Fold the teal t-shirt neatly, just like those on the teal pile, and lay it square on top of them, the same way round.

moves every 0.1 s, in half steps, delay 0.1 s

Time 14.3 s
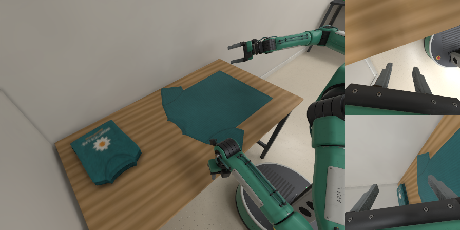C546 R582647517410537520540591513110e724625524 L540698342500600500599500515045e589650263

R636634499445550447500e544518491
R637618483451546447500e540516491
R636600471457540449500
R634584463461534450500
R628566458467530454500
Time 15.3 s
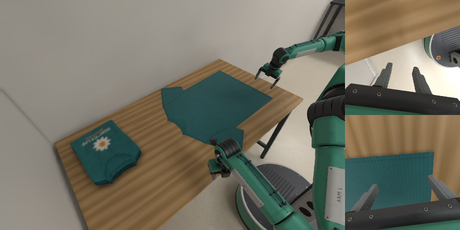C546 R646694506487599507566514426110e745631519 L540698342500600500599500515045e589650263

R541506481491506485500
R525502488495504490500
R514502493
hold
hold
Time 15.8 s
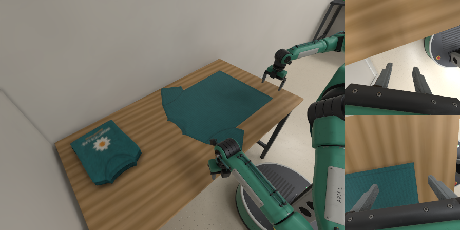C546 R655696501500600500562500421110e747631519 L540698342500600500599500515045e589650263

hold
R502500500500500500460 L506498504500502500500
R502502500498500500460 L511498511500506500500
R502506500498500500460 L519498523500512500500
R502510500500500500463 L528500532500516500500
R504514498 L539500546500524500500
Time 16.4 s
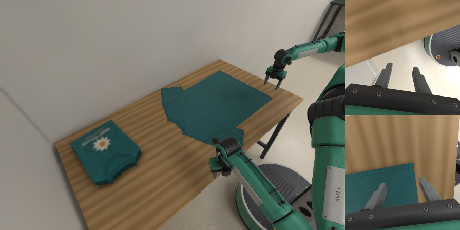C546 R655697501500600500562500421064e747632519 L542698345500600500599500510045e587650264

R504516498 L546502555500528500500
R504518498 L550504563502532500500
R504520498 L552506565502534500500
R504522500 L550508567502536500500
R504522500 L548510565500534500500
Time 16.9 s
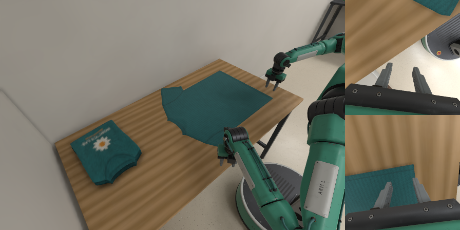C546 R656702501500600500562500421045e747634518 L553700359500600500599500484045e574647269

R504520500 L544512561500532500500
R504518498 L542512555502530500500
R504518498 L540512556502530500500e456534561
R504518498500498500500 L542514557502532498500e482574565
R504520498 L542516563502534498500e497594572
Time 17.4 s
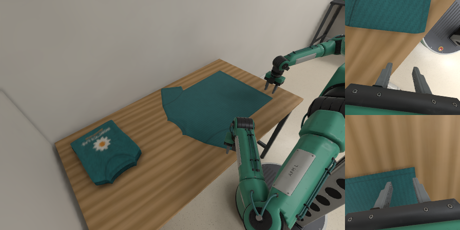C546 R656707501500600500562500421045e747636517 L564703375499600499590500457045e554646283

R504520498 L540520564500534500500
R504520498 L538524564500534500500
R502520500 L536528562502534500500
R502518498 L531530552502530500500
R502512498 L525528541502524500500
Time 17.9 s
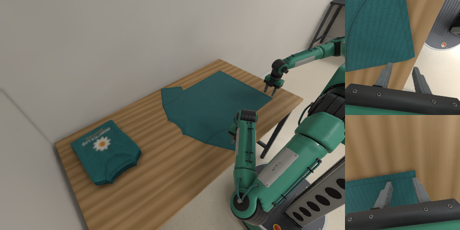C546 R657713501500600500563499422045e747638517 L574710392500600500573500431045e554668303

R502508498 L518522529500516500500
R502506498 L511514519500510500500
L507508510500506500500
hold
hold
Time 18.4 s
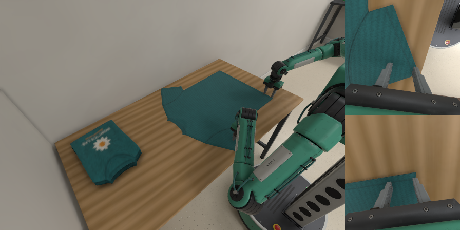C546 R657716501500600500563500422045e747639516 L578715399500600500562500422045e556675311

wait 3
R502498498 L500500498
hold
hold
R502498498 L500498498
hold
hold
R500502498 L500502498
R500506498 L500506498
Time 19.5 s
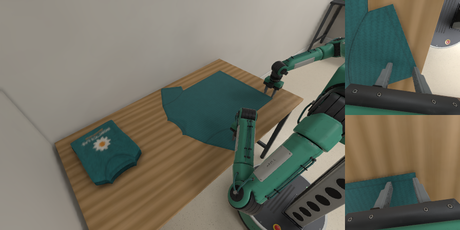C546 R657715501500600500563500422045e747639516 L578715399500600500562500422045e556675311

R500510498 L500510496
R502512498 L500514494
R502514498 L500516494
R500514498 L500514494
R500510498 L500510496
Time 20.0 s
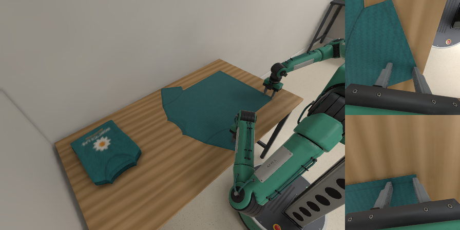C546 R657719500500600500562499422045e746641516 L578719398500600500562500422045e556674309

R500508498 L500508498
hold
hold
hold
R500504500498500500495 L500502500500500500495
R500502502498500500490 L498502502500500500490
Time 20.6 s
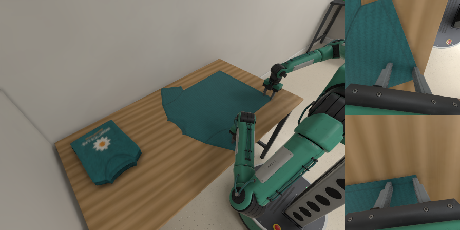C546 R657719501500600500562500422040e746641516 L577721398500600500562500422040e557674309

R498502504 L496502504
R498502504500500500490 L496502506500500500490
R496502506 L494502506
R496502506498500498491 L494502506500500500490
R495502508 L494502506
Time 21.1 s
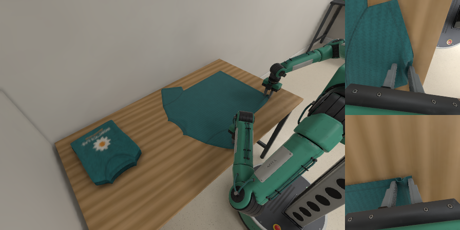C546 R656719502500600500562500422016e745641516 L576721399500600500562500422015e556675310

R497502508500500500493 L496502506502500500494
R497502508 L494502506
R496502506500500500495 L494502506500500502495
R494502506 L494502506
R496502506 L496502506
